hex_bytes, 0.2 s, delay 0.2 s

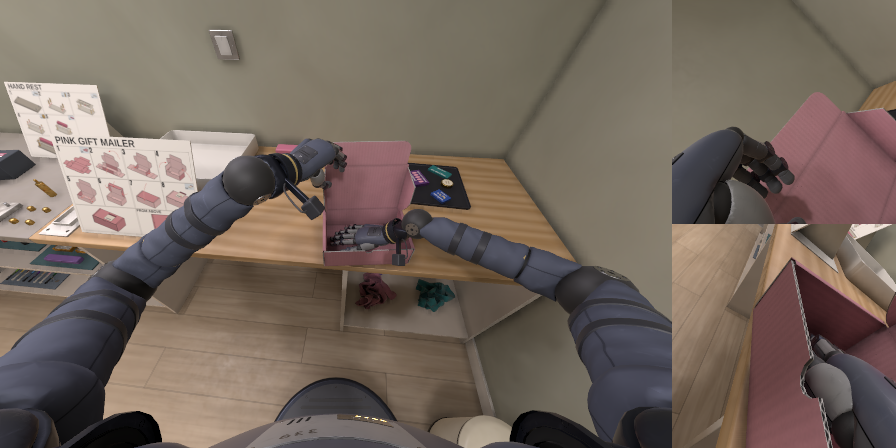R 81 592 391, -7 100 4, -93 -8 36, 30, tips 56 104 74, 27 143 97, 4 153 102, -18 145 98, -40 123 85. L -5 311 425, 28 82 50, -55 57 -61, 31, tips 15 -24 124, 21 -70 126, 4 -70 125, -12 -71 122, -27 -73 109. Base. Head 0 49. Camera 1374, 0 75 66, 100 0 0

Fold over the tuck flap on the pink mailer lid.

800800800800800800D848008008008008008008008008008008008008008008008007FA8018037F47F7ADB800800800800800800800800800800800800800800800800800800800800
